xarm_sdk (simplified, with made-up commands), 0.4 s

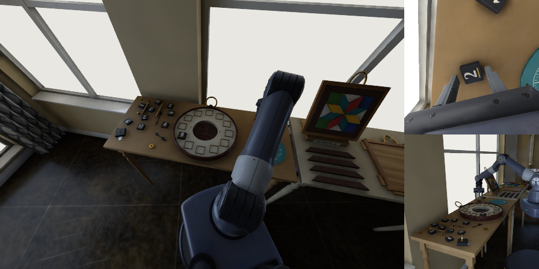R 504 -410 27, 1 1 -100, -100 -4 -1, 54. Base. Camera 10 130 734, 56 -18 -81, -30 -95 0
arm.set_servo_cartesian([503.7, -410.4, 26.5, -179.2, 0.3, -87.8])
arm.set_gripper_position(415)
base.move(0.0, 0.0, 0.0)

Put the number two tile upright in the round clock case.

arm.set_servo_cartesian([503.5, -410.1, 17.0, -179.2, 0.3, -87.7])
